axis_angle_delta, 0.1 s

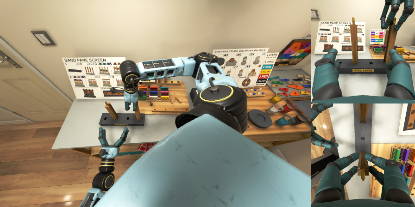R 398 -203 192, 11 9 -99, 66 -75 1, 10, tips 19 -16 129, 19 11 128, -19 19 130, -19 -20 130. L 399 -54 109, 65 -75 9, -76 -65 0, 112, tips 19 66 131, 19 -66 131, -19 -66 131, -19 66 131. Base. Head -49 55. Camera 100 -55 659, 38 -43 -82, -75 -66 0

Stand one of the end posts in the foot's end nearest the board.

right position: 0.0 0.0 0.0; rotation: 0.78 -0.63 -0.05 0.1; gripper: 4.3; thumb: 0.0 -1.4 0.2; index: 0.0 1.9 0.4; middle: 0.0 1.3 0.0; ring: 0.0 -1.3 0.1
left position: 0.0 0.0 0.0; ring: 0.0 0.0 0.0
base: 0.0 0.0 0.0
